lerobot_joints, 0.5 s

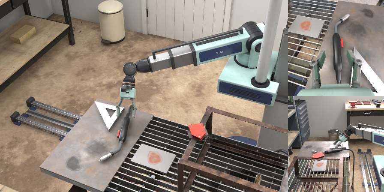R joints -36 81 89 83 46 -70 97, 511 521 888, -20 69 -70, 96 29 0, 64. Torso joints 653. Camera -246 1761 2235, 35 -68 -65, -90 -44 -4
{"j1.pos": -35.6, "j2.pos": 81.2, "j3.pos": 88.6, "j4.pos": 83.2, "j5.pos": 46.2, "j6.pos": -70.2, "j7.pos": 96.9, "grip.pos": 66, "t1.pos": 653.1}

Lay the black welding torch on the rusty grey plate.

{"j1.pos": -36.5, "j2.pos": 77.0, "j3.pos": 99.2, "j4.pos": 93.9, "j5.pos": 47.5, "j6.pos": -67.8, "j7.pos": 93.0, "grip.pos": 54, "t1.pos": 653.1}
